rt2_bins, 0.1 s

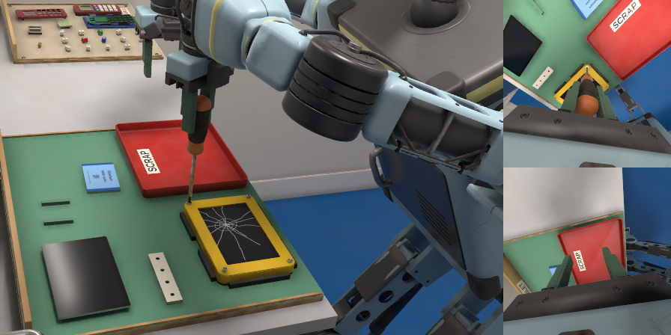R 417 -373 165, -2 -1 -100, -100 0 2, 56. L 436 -107 195, -1 0 -100, -84 -54 0, 29. Base. Camera 758 813 708, -36 -78 -52, -93 35 13

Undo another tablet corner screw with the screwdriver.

0 128 128 128 128 128 128 126 129 128 128 128 128 173 255 128 128 128
